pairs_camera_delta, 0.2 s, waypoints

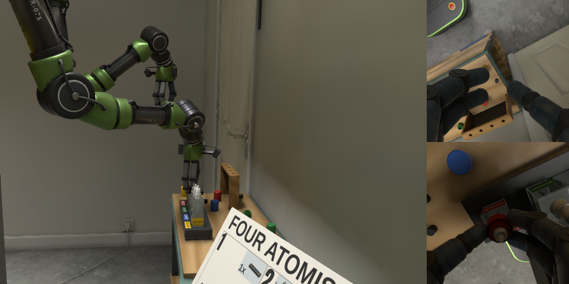R -63 139 1214, -3 99 15, -20 14 -97, 16, tips 0 -17 144, 12 17 146, -12 16 146. L -169 -129 1418, -2 99 17, 44 -14 89, 17, tips 0 18 145, 12 -17 147, -12 -16 146. Base. Camera 1251, 3 -99 -16

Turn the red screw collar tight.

R: position x=+1 y=+0 z=+1 rotation rx=+0.1 ry=+23.7 rz=+3.2 grip=-14 thumb thumb_x=+0 thumb_y=+8 thumb_z=-3 index index_x=+0 index_y=-8 index_z=-3 middle middle_x=+0 middle_y=-6 middle_z=-2 | L: grip=+1 thumb thumb_x=+0 thumb_y=-1 thumb_z=+0 index index_x=+0 index_y=+0 index_z=+0 middle middle_x=+0 middle_y=+0 middle_z=+0 | base forward=+0 left=+0 turn_left=+0.0
